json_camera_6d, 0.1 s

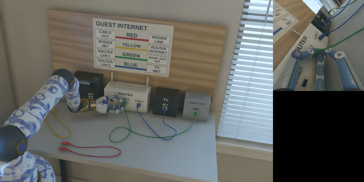R -72 72 1561, 95 -1 32, -8 96 28, 8, tips 0 -13 147, 9 9 145, -2 9 143. Base. Camera 848, 4 -88 -47
{"arm": {"position": [-0.072, 0.072, 1.561], "rotation": [0.306, 0.296, -0.905, -0.083, 0.955, 0.285], "gripper": 0.008, "thumb": [0.000, -0.013, 0.147], "index": [0.009, 0.009, 0.145], "middle": [-0.002, 0.009, 0.143]}, "base": [0.000, 0.000, 0.000]}

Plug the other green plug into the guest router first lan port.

{"arm": {"position": [-0.074, 0.072, 1.561], "rotation": [0.320, 0.290, -0.902, -0.081, 0.957, 0.279], "gripper": 0.023, "thumb": [0.000, 0.014, 0.128], "index": [-0.019, -0.010, 0.121], "middle": [0.019, -0.011, 0.121]}, "base": [0.000, 0.000, 0.000]}
